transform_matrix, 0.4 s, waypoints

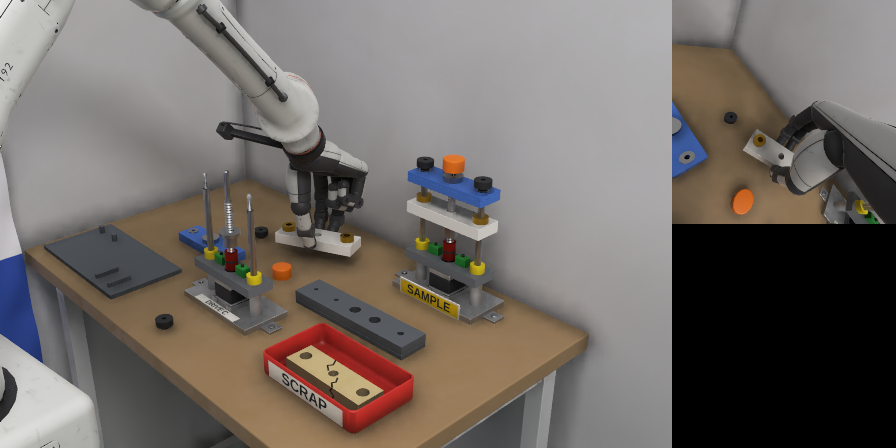R 750 110 48, -1 0 -100, 96 29 -1, 37, tips 22 38 176, 33 97 178, 8 97 178, -14 60 80, -31 59 73. Base. Camera -166 -754 651, 67 61 -42, 66 -75 -1
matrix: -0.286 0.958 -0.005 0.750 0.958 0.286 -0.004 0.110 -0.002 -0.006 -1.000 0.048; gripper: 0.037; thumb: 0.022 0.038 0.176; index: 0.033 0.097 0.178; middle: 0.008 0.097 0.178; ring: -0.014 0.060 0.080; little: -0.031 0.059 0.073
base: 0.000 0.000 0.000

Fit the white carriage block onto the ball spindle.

matrix: -0.226 0.974 -0.007 0.725 0.974 0.226 -0.004 0.109 -0.002 -0.007 -1.000 0.092; gripper: 0.022; thumb: 0.025 0.073 0.164; index: 0.032 0.079 0.172; middle: 0.008 0.080 0.171; ring: -0.015 0.061 0.079; little: -0.030 0.059 0.073
